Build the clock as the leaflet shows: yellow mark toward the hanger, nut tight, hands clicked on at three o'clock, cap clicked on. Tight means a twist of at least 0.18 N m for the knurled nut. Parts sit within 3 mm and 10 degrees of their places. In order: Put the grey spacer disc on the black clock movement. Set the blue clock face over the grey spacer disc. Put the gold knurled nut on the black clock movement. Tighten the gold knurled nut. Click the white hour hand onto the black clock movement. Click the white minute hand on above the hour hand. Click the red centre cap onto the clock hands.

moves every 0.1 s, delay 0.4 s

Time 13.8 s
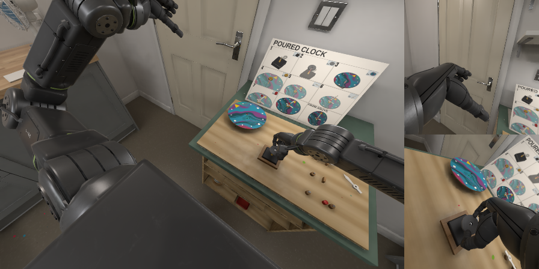C553 R570614316495600492510508599020t514517591i514561592m505538554r492535548l482534544e618562238 L485529371574555538521535409081t513510603i518411604m503411605r489410602l476412586e400560314

R500509499
R500507499
R500505499
R500503499t500503499i500497500
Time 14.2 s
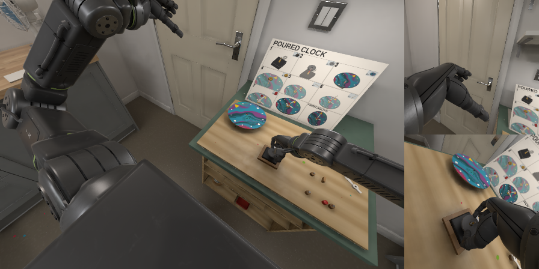C553 R570618317495600492510508599020t514517591i514561592m505538554r492535548l482534544e618563238 L484529371574555538521535409081t513510603i518411604m503411605r489410602l476412586e400561314

Rt500501500i500499500
Rt500499500i500501500
Rt500498500
Rt500498500i500502500
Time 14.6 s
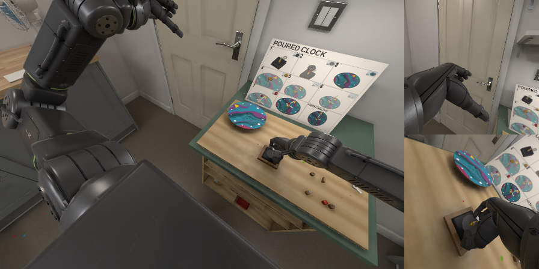C553 R570620317495600492510508599020t514517591i514561592m505538554r492535548l482534544e617565238 L484529371574555538521535409081t513510603i518411604m503411605r489410602l476412586e400560314

Rt500497500i500503500
Rt499495500i499508500m500500501r500500501l500500501
Rt498495500i499509500m500499504
Rt499497500i499509501m500499506r500499505l501498503
Ri499507501m500499506l500499504
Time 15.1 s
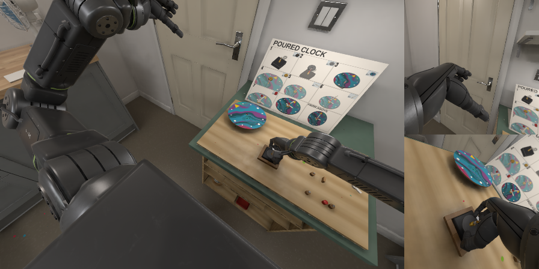C553 R570621317495600492510508599024t514514591i514562591m505538554r492535548l482534544e617565238 L485529371574555538521535409081t513510603i518411604m503411605r489410602l476412586e400560314

Ri499505501m500500505
Rl500500503
R501501499r500500502
Ri499502502
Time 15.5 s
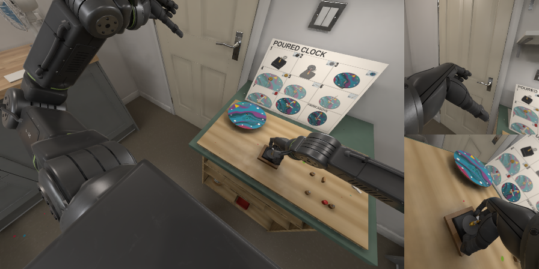C553 R570620317495600493510508599031t513510591i513569591m505536559r492534552l482533547e617565238 L485529371574555538521535409081t513510603i518411604m503411605r489410602l476412586e400561314

hold
Ri499501502
hold
Ri499500502 Lm500501500
Ri499500501 Li498500500m500513500r500507501l500501501
Li497500500m500540488r500532497l501517506
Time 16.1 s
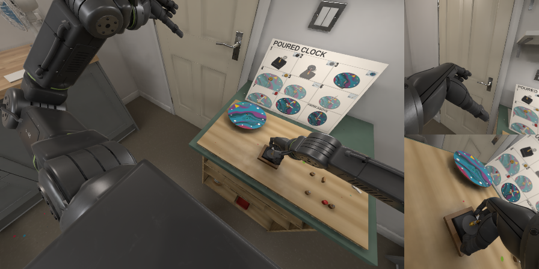C553 R570620317495600493510508599031t513510591i513570591m505537562r492534555l482533550e618565238 L485529371574555538521535409081t513510603i518411604m503411605r489410602l476412586e400560314

Li496500500m501547471r501553476l505544499
Li497500500m502537460r502547460l506553476
Ri499500501 Lm502516468r501525458l504536460
Li499500500r501505475l501513466
Ri500499501 Lr500500493l500499485
Lr501500498l500500496
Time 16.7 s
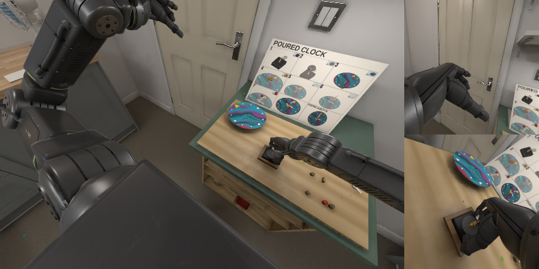C553 R570620317495600493510508599031t513510591i513570591m505537562r492534555l482533550e618565238 L485529371574555538521535409063t513510603i514411604m504459579r491461582l481455585e400560314

Lr500500498l501500498
L501501499r500500498
L501503501498500499500
L501507503497500499500r500500499
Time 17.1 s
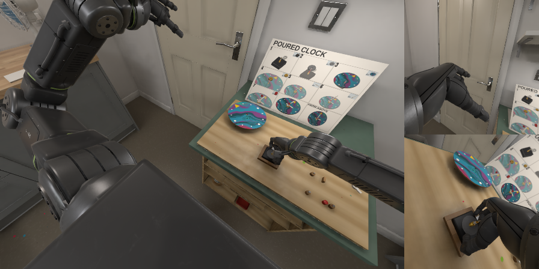C553 R570620317495600493510508599031t513510591i513570591m505537562r492534555l482533550e618565238 L485529371574555538521535409061t513511603i513411604m505463563r492467557l482467551e400560314

Ri499499501 L502511504495500498500e502507502
L503515506494500498500e503509503
Ri500499501 L505518507493500498500e505511505
L507522508492500498500e505512505
L510526508491501497500e509513507
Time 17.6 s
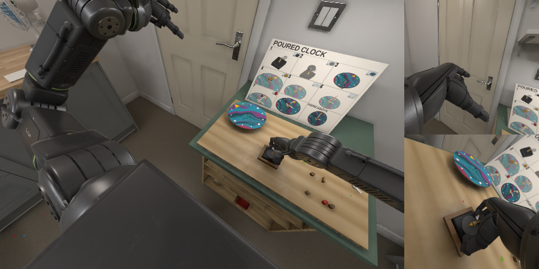C553 R570620317495600493510508599031t513510591i513569591m505537562r492534555l482533550e617565238 L485532372575555536521532408061t513511603i513411604m505463563r492467556l482467550e400561314

L513529508489502497500e508514507
L518532508488503497500e510514509
L523534506488504497500e515514512
L528536504487504498500e516515514
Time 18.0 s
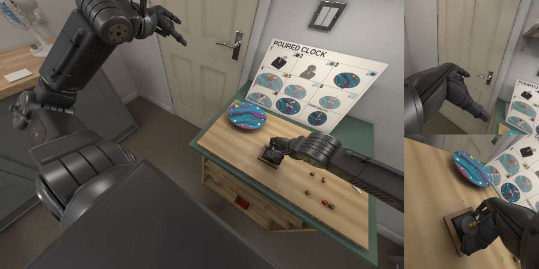C553 R570620317495600493510508599030t513510591i513568591m505537562r492534555l482533550e617565238 L487539375577556531522522405061t513511603i513411604m505463563r492467556l482467550e402565316

L533537501487505498500e520514516
L539537498487507499500e520512517
L544537494488508501500e523510519
L547537491489509502500e525507520
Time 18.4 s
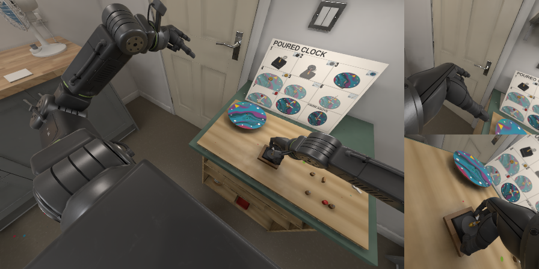C553 R570620317495600493510508599030t513510591i513568591m505537562r492534555l482533550e617565238 L494551378580557519518507402061t513511603i513411604m505463563r492467556l482467550e406570320

L549536487490509504500e529504522
L550535484491510505500e529500522
L549533481492510507500e529495522
L547532480494510509500e530490522
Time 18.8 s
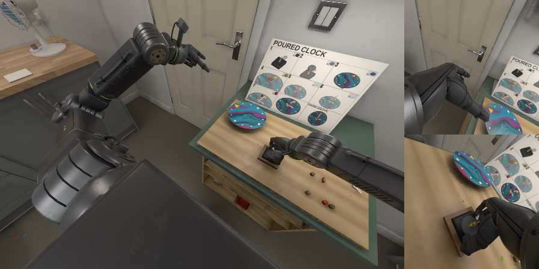C553 R570620317495600493510508599030t513510591i513568591m505537562r492534555l482533550e617565238 L509564376581559503510492401061t513511603i513411604m505463563r492467556l482467550e414574326

Ri499501500 L543531479496510511500e529487521
L537530480498509512500e529482520
L531529482500508513500e527479518
R500501498 L524528486501506514500e525476516
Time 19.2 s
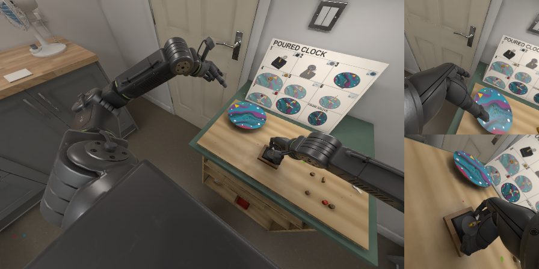C553 R570620317495600493510508599030t513510591i513568591m505537562r492534555l482533550e617565238 L527578369574566486498482402061t513511603i513411604m505463563r492467556l482467550e424573333

L517526490502505515500e525474514
L510524495504503515500e520474511
L504522499505502515500e517473509
L499519503506501514500e514473507
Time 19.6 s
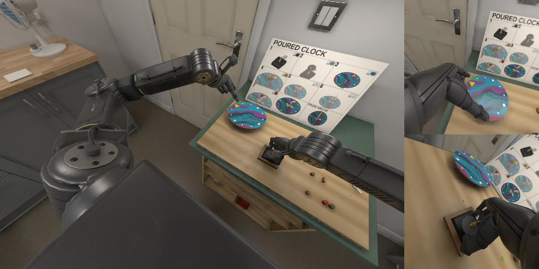C553 R570620317495600493510508599030t513510591i513569591m505537562r492534555l482533550e617565238 L538589364562576480492481402061t513511603i513411604m505463563r492467556l482467550e433566340

Ri499500502 L495517506506500514500e513473506
Re500499501 L491513508506499513500e511474504
L490510510505499511500e508476502
L489507510505498510500e506479501
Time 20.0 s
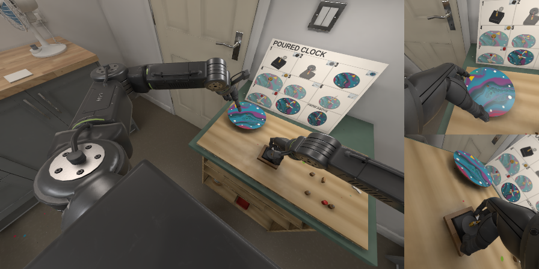C553 R570620317495600493510508599030t513510591i513569591m505537562r492534555l482533550e617565238 L539596364549586482493484402061t513511603i513411604m505463563r492467556l482467550e440557343

L490505510504498508500e507485501
L491504507504498506500e504487500
L493502505503499504500e503491500
L496501503
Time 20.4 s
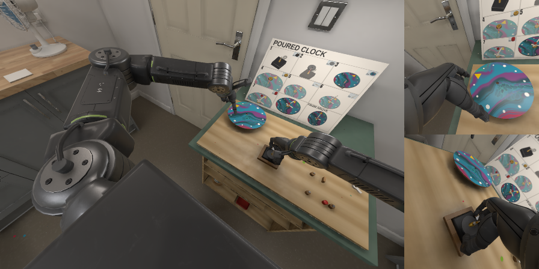C553 R570620317495600493510508599030t513510591i513569592m505537562r492534555l482533550e617564238 L535600367537592489495490401061t513511603i513411604m505463563r492467556l482467550e442549344

Ri500501500
L500500500500500501500
hold
hold
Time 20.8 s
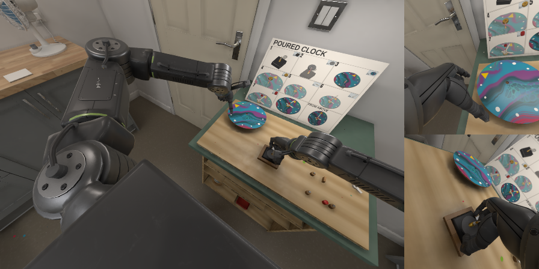C553 R570620317495600493510508599030t513510591i513569592m505537562r492534555l482533550e617564238 L532602370532595493498493400061t513511603i513411604m505463563r492467556l482467550e443545344

hold
Ri499500501
hold
L500498498
hold
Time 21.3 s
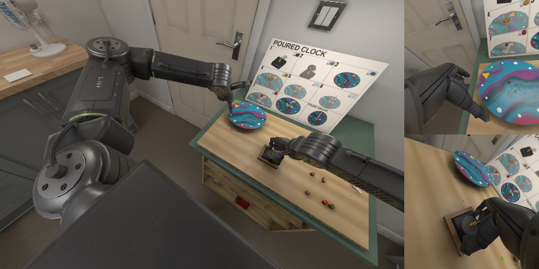C553 R570620317495600493510508599030t513510591i513569591m505537562r492534555l482533550e617564238 L532602370531595493498493400061t513511603i513411604m505463563r492467556l482467550e443545344

hold
L500499498
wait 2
R500492498
R500482499t500498502i499504504
R501469503504500498500t500492508i500510510
R501461510510500496500t500489512i500514512
